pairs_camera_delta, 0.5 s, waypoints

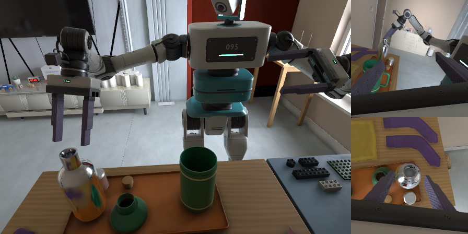R -281 59 528, -9 99 7, -97 -10 20, 75. L 317 -136 605, -99 8 9, -2 -84 54, 128. Base. Camera 608, -3 -85 -53

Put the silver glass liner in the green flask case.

R: position x=-4 y=+47 z=+2 rotation rx=-0.1 ry=+0.0 rz=+0.0 | L: position x=+0 y=+0 z=+0 | base forward=+0 left=+0 turn_left=+0.0
